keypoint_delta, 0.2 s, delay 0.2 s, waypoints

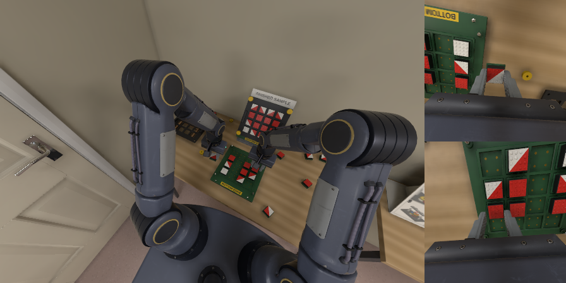R 222 670 345, 0 100 0, -87 0 50, 34. L 8 650 398, 0 100 0, -91 0 42, 31. Base. Camera 1546, 0 80 60, 100 0 0

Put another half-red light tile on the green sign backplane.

R530485491510500494489500506 L528498513505501495498501501 B500500501
